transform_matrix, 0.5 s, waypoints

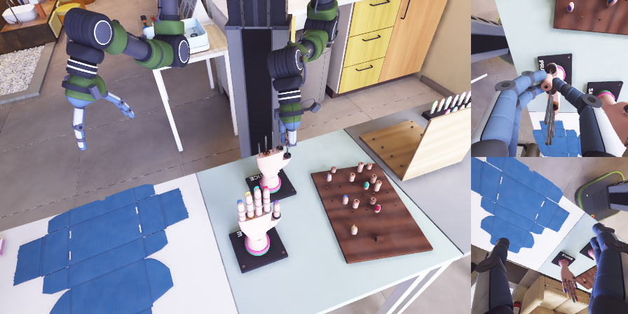R 565 -269 353, -1 0 -100, -94 35 0, 126, tips 0 -75 146, 12 74 147, -12 74 147. L 382 179 197, -11 -3 -99, 93 35 -11, 6, tips 0 11 145, 12 -13 146, -12 -11 147. Base. Camera 1031 237 792, -67 -24 -71, -24 97 -10
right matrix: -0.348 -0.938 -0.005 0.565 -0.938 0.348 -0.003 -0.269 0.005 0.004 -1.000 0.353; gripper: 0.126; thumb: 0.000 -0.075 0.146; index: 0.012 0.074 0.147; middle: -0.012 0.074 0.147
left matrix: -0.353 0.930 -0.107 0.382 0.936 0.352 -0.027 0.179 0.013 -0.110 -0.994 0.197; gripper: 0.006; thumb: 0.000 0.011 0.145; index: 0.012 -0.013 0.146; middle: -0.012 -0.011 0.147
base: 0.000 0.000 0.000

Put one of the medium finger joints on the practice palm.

right matrix: -0.348 -0.938 -0.005 0.564 -0.938 0.348 -0.003 -0.269 0.005 0.004 -1.000 0.353
left matrix: -0.352 0.930 -0.104 0.384 0.936 0.352 -0.026 0.180 0.013 -0.107 -0.994 0.188; gripper: 0.000; thumb: 0.000 0.005 0.143; index: 0.012 -0.007 0.144; middle: -0.012 -0.005 0.144
